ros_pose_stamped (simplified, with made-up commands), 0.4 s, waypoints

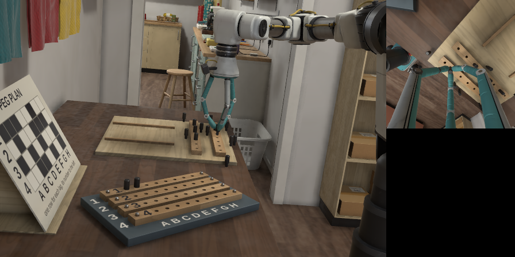R 412 -303 96, 0 0 -100, 30 -96 0, 8, tips 0 -11 199, 8 5 199, -10 6 199. Base. Camera 471 1026 453, 1 -96 -27, -100 -3 9
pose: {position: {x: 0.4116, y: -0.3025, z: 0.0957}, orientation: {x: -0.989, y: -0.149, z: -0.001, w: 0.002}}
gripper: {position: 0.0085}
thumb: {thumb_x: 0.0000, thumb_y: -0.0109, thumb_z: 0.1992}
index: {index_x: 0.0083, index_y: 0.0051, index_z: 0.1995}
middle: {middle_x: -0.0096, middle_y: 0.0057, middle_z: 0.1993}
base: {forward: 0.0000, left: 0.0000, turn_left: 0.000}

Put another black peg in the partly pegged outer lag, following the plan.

pose: {position: {x: 0.4613, y: -0.2004, z: 0.1024}, orientation: {x: -0.989, y: -0.149, z: 0.000, w: 0.000}}
gripper: {position: 0.0000}
thumb: {thumb_x: 0.0000, thumb_y: -0.0049, thumb_z: 0.1972}
index: {index_x: -0.0002, index_y: -0.0001, index_z: 0.1962}
middle: {middle_x: -0.0017, middle_y: 0.0007, middle_z: 0.1959}
base: {forward: -0.0001, left: 0.0002, turn_left: 0.000}
